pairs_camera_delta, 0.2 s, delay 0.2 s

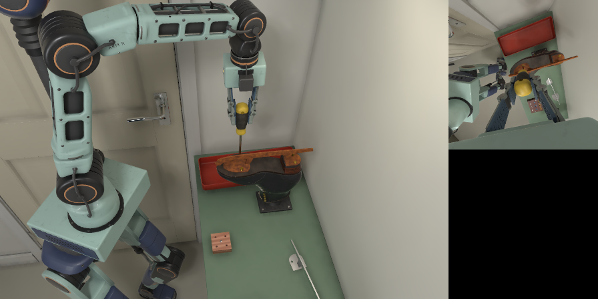R 46 -89 988, 0 65 76, 100 -7 5, 32. Base. Camera 1891, 0 -65 -76

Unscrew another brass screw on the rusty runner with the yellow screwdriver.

position x=+0 y=+1 z=+2 rotation rx=+0.0 ry=-5.9 rz=-6.9 grip=-32 | base forward=+0 left=+0 turn_left=+0.0
